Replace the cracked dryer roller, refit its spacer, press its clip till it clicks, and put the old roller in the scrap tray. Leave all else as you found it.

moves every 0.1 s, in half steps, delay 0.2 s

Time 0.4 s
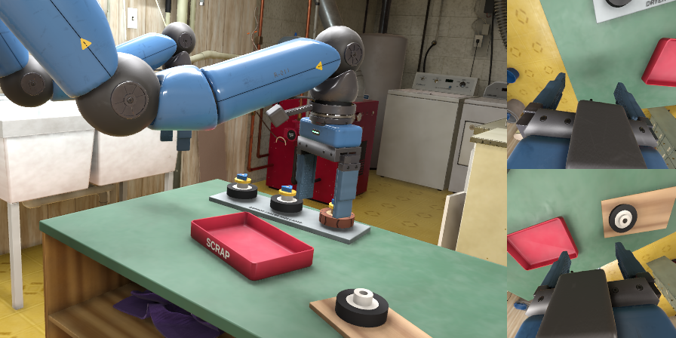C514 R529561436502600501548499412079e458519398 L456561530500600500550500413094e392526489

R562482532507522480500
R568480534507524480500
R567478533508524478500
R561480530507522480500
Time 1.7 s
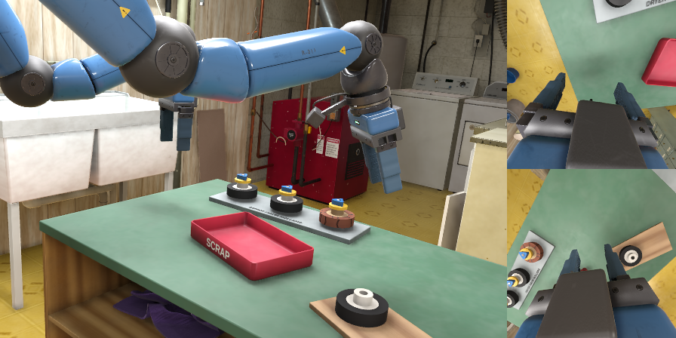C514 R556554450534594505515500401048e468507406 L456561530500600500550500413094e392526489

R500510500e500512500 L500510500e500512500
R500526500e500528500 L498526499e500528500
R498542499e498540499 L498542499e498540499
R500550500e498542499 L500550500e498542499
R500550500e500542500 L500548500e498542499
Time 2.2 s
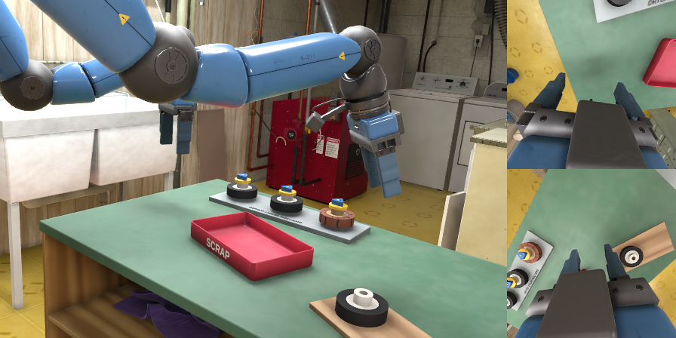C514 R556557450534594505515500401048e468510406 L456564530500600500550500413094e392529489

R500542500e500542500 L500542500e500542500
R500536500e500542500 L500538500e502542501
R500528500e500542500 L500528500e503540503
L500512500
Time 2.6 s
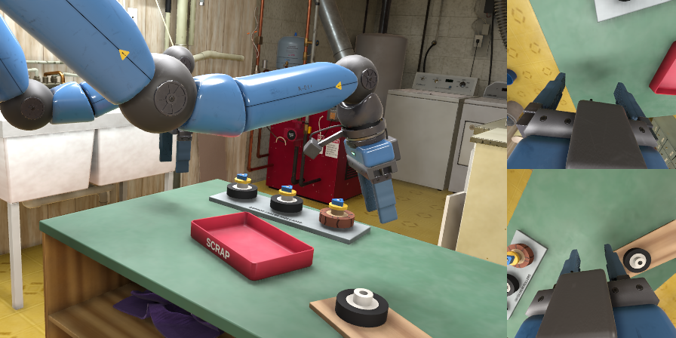C514 R556568450533594505515500401048e468519406 L456575530500600500550500413094e392539489

hold
hold
hold
hold
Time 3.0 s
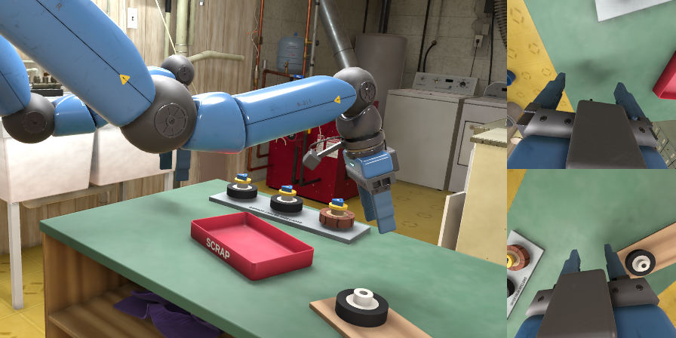C514 R557572450534594505515500401048e468525406 L457578530500600500550500413094e392544489

hold
B502500509
B506499525
R499500502 B511499543
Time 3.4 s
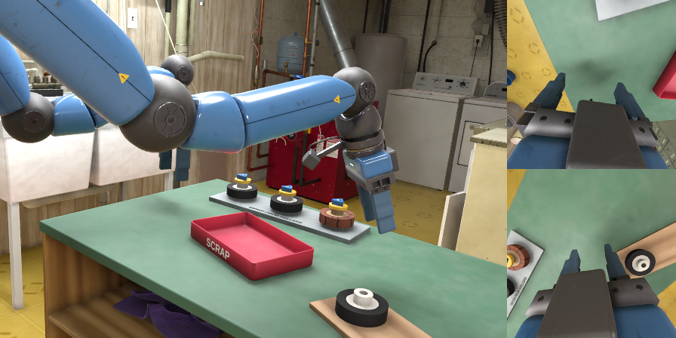C514 R556572450534594505515500401048e468525406 L456578530500600500550500413094e392544489

B514499554
B516499560
B515498559
B513499552
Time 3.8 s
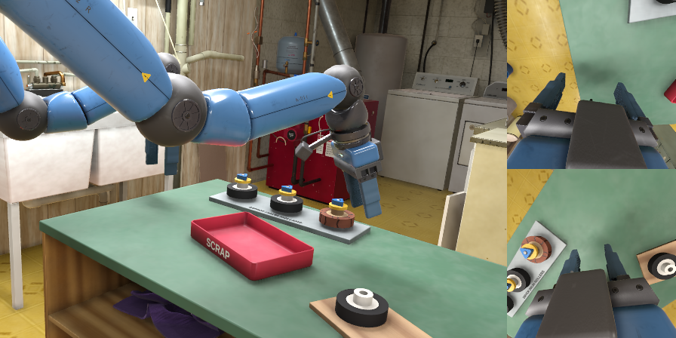C514 R554572473533594509526500403048e471525420 L445578541500600500559500419094e387544493

B509499538
B505500520
hold
hold
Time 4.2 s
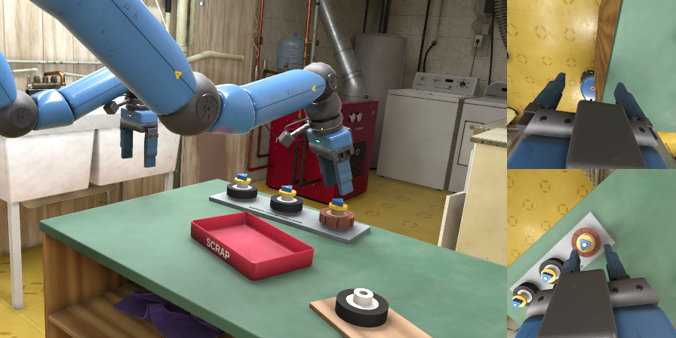C514 R546572506531594514541500409048e474525440 L428579556500600500572500430094e378544498

hold
hold
hold
R502502501
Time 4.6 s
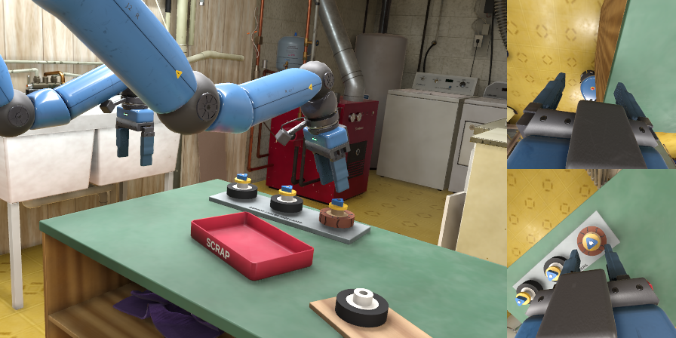C514 R546572506531594514542500409048e473525440 L428578555500600500572500430094e378544498

R510506503
R519514506500502500500
R525524505
R525534505500502500500
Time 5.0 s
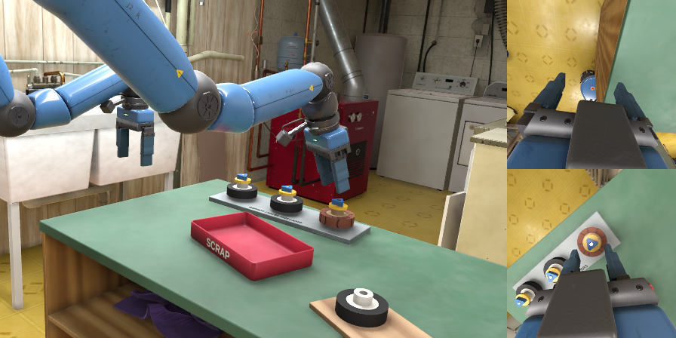C514 R547573507531594514542500409048e474524440 L428579556500600500572500430094e378544498

R515532504
R503524503
R497512500
hold
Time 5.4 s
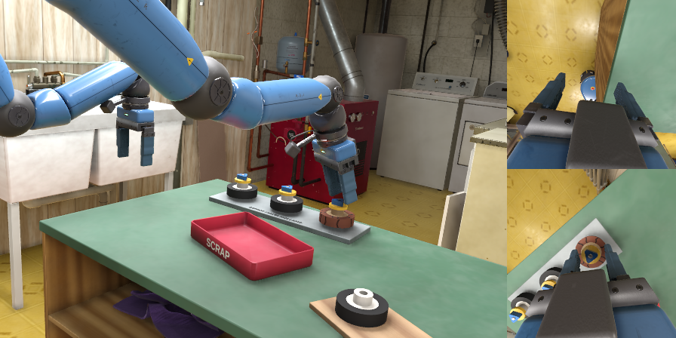C514 R552579508531594513540500408048e478519443 L428579556500600500572500430094e378544498

hold
R500498500500500500465
hold
hold
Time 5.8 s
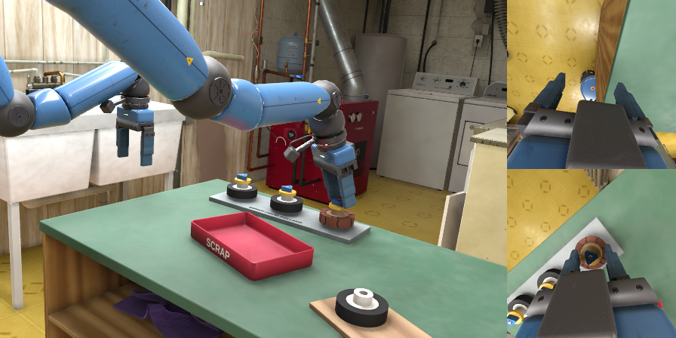C514 R551581508531594514540500408048e478519443 L428578556500600500572500430094e378544498

hold
hold
hold
hold
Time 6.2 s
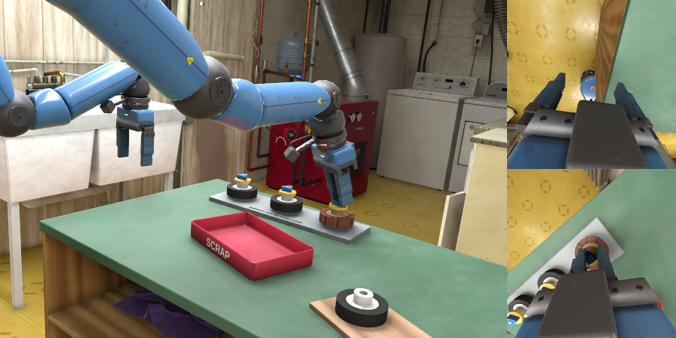C514 R552581508531594514540500409024e478519443 L428579556500600500572500430094e378544498

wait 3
R500498497
hold
hold
R500494497
R500488497
R500480497
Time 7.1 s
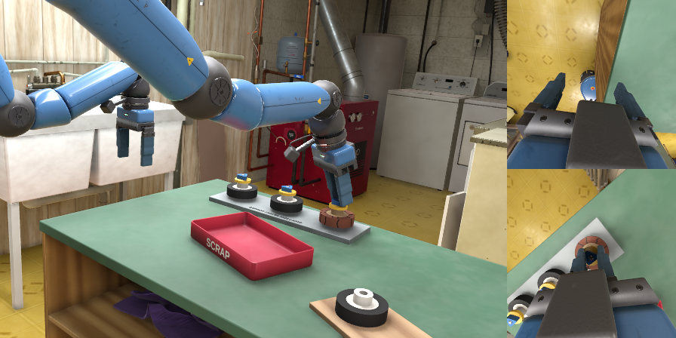C514 R552581508531594514540500409023e478519443 L428579556500600500572500430094e378544498

R500472497
R498476496
R500482497
R500490500
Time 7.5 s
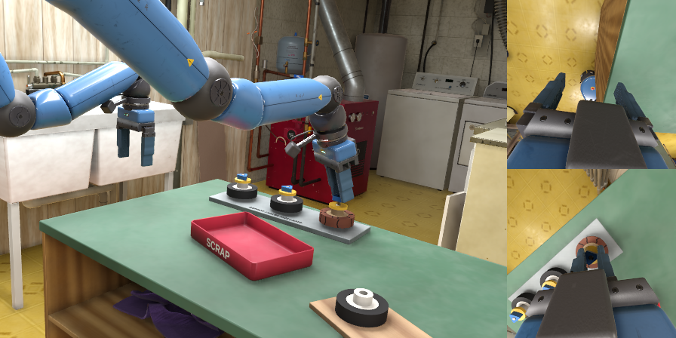C514 R552578508531594514540500408023e478519442 L428579556500600500572500430094e378544498

hold
hold
hold
hold
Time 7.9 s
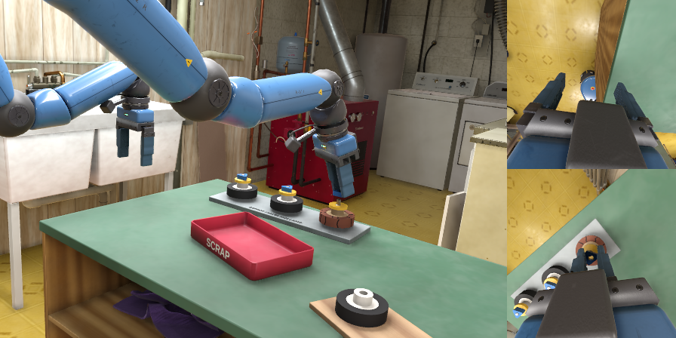C514 R552576507531594513540500408023e477520442 L428579556500600500572500430094e378544498

hold
R488500495
R475502489
R454508480
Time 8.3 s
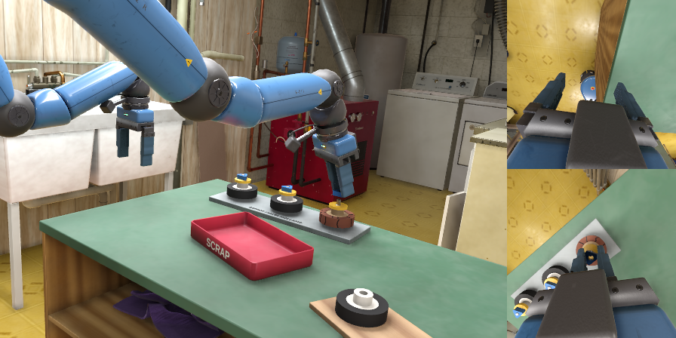C514 R551575507531594514540500408023e477520442 L428579556500600500572500430094e378544498

R435508471
R420510464
R413514463
R422522468
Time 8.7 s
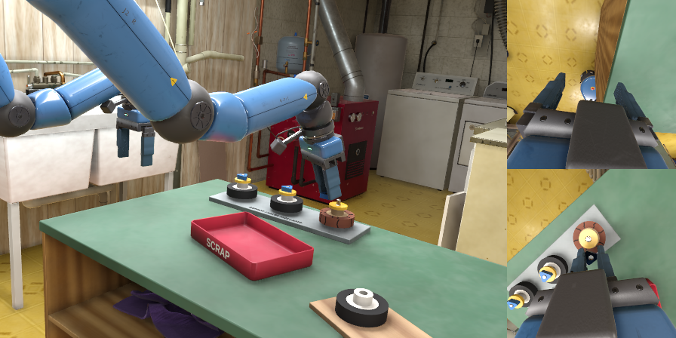C514 R542577503531594514540500409023e470530437 L428579556500600500572500430094e378544498

R440532472
R465544483
R487552494
R497554500
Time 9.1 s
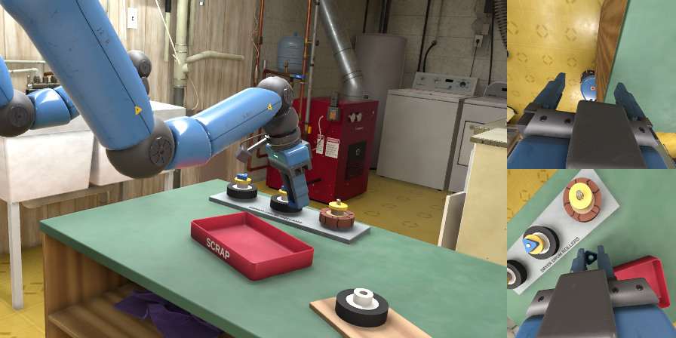C514 R526581496531594514540500408023e457541428 L428578556500600500572500430094e378544498

R499550502
R498536499
R498520499501500498515
R498508499
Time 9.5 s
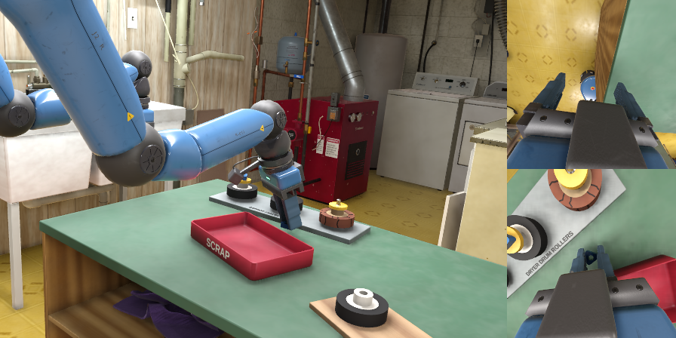C514 R524593496531594513540500408023e455543426 L428579556500600500572500430094e378544498

R500502500500500500500
hold
hold
hold
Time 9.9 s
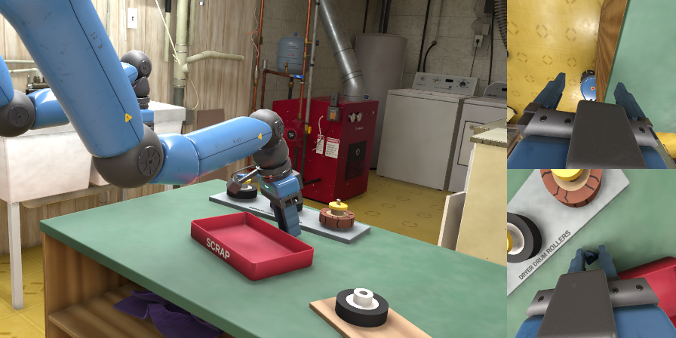C514 R524596495531594514540500408036e455543425 L428579556500600500572500430094e378544498

hold
hold
R500488500
R500472500500500500540
R509454505500500500540
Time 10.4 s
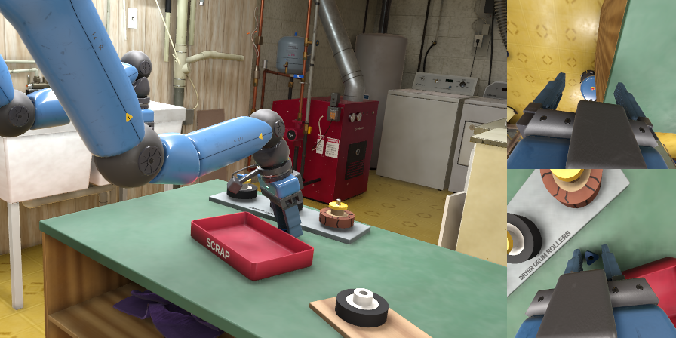C514 R524596496531594514540500408038e455543425 L428579556500600500572500430094e378544498

R521442510500500500540
R541436519500500500540
R559438529500500500538
R565444532
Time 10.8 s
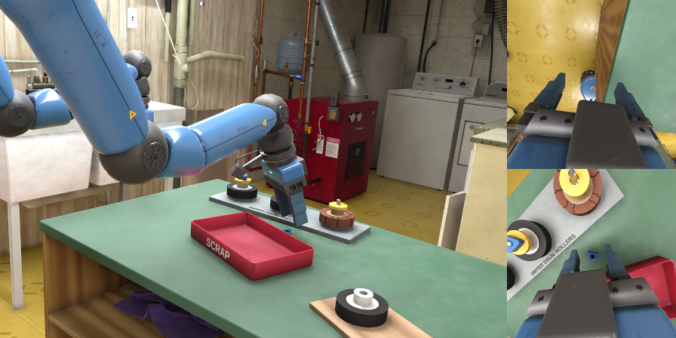C514 R526587497531594514540500408057e457541427 L428579556500600500572500430094e378544498

R562454529
R552472523
R538488517
R521502510
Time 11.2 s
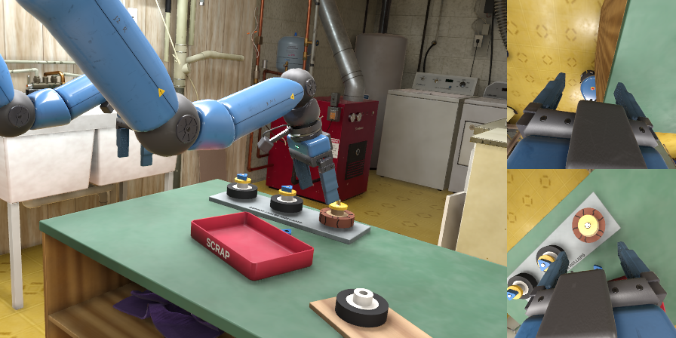C514 R539575503531594514540500408094e468531436 L428579556500600500572500430094e378544498

R507508504
hold
hold
hold
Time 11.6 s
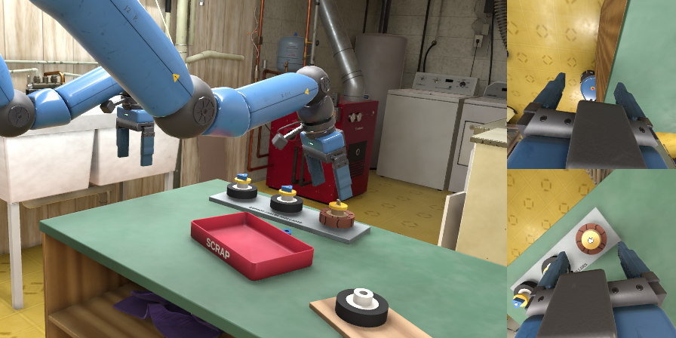C514 R545574506531594514540500408094e472526439 L428579556500600500572500430094e378544498

R503508503
R507520504
R513536506
R518548507
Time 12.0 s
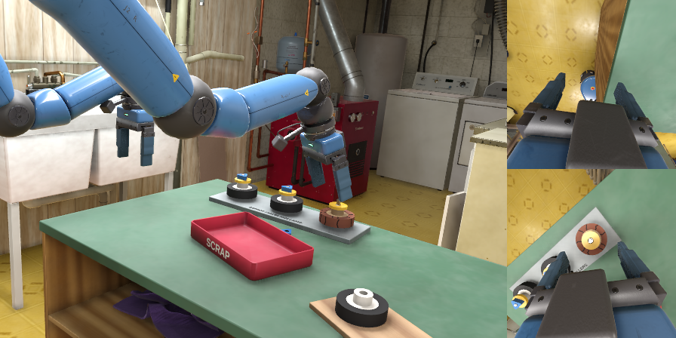C514 R545575506531594514540500408094e472526439 L428579556500600500572500430094e378544498

R518550507
R518544507
R510534503
R504520501
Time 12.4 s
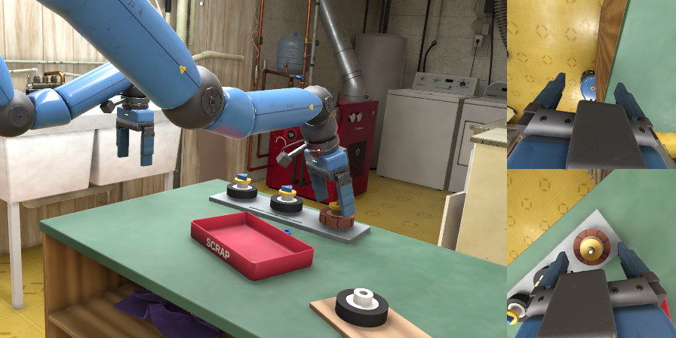C514 R548585507531594514540500408094e475522442 L428579556500600500572500430094e378544498

R500508500
hold
hold
R500500500500500500467
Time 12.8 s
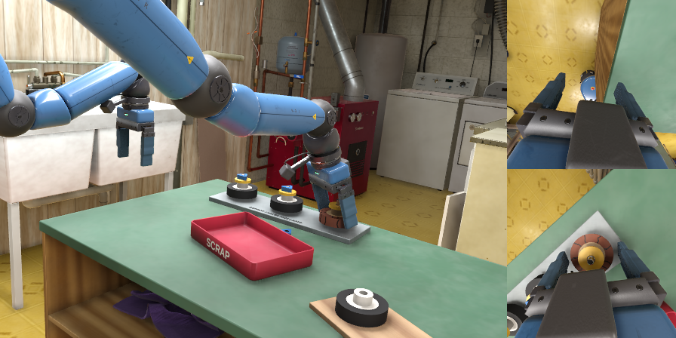C514 R550590508531594514540500408094e478518443 L428579556500600500572500430094e378544498

hold
hold
hold
hold
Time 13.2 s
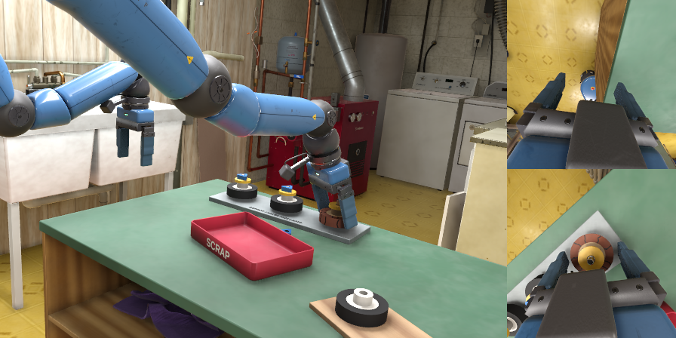C514 R550590508531594514540500408094e478518443 L428579556500600500572500430094e378544498

hold
hold
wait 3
R498488499
R498476499
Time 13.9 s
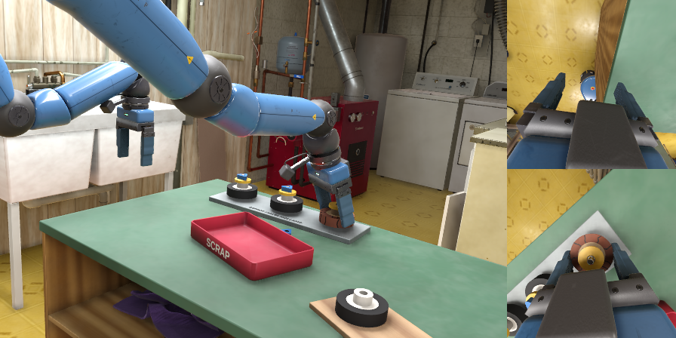C514 R550590508531594514540500408073e478518443 L428579556500600500572500430094e378544498

R500460500
R500444500
R500436500
R498442496
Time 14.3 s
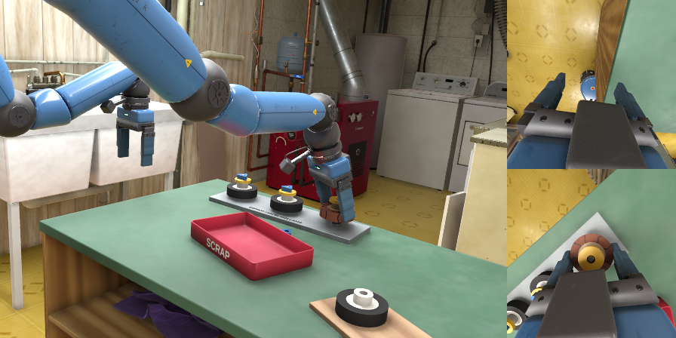C514 R550586508531594514540500408073e477520442 L428579556500600500572500430094e378544498

R494458482
R490478465
R487504444
R481526426
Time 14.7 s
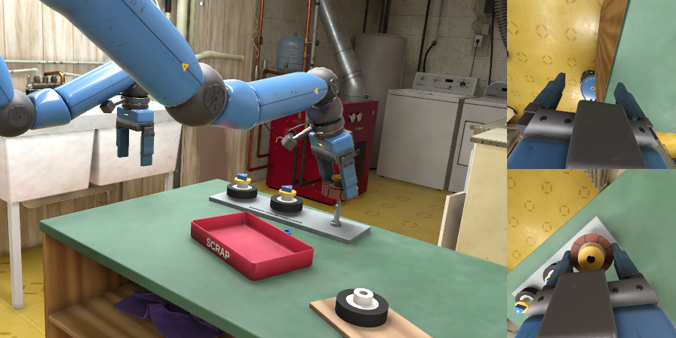C514 R549574506531594514540500408073e475522441 L428579556500600500572500430094e378544498

R477538415
R479542414
R479550419
R482554432
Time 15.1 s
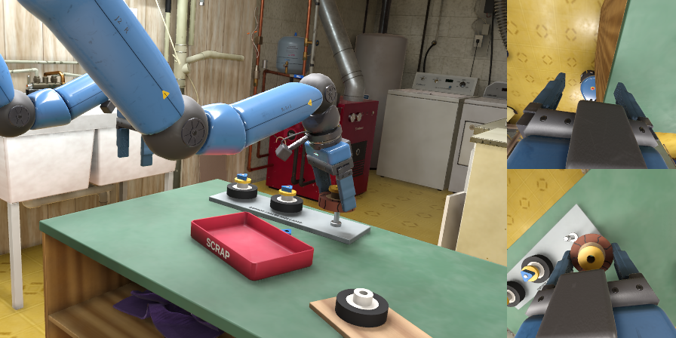C514 R546578492531594514540500408073e469534430 L428579556500600500572500430094e378544498

R490552460
R496548483
R498536496
R498524499500500500515
